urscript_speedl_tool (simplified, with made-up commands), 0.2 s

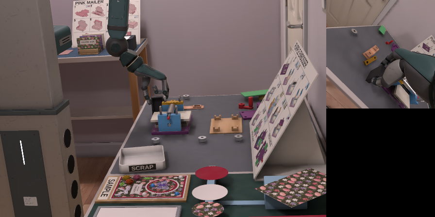R -61 537 1820, 4 100 -5, 100 -4 1, 23, tips 15 20 124, 15 71 125, 6 44 70. Base. Camera 591, -2 30 95, 100 8 0

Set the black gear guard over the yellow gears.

speedl(in_tool([0.000, 0.000, 0.000, 0.00, 0.00, 0.00]), a=5)
rq_move(235)
set_thumb([0.000, 0.000, 0.000])
set_index([0.000, 0.000, 0.000])
set_middle([0.000, 0.000, -0.008])
set_base([0.000, 0.000, 0.00])
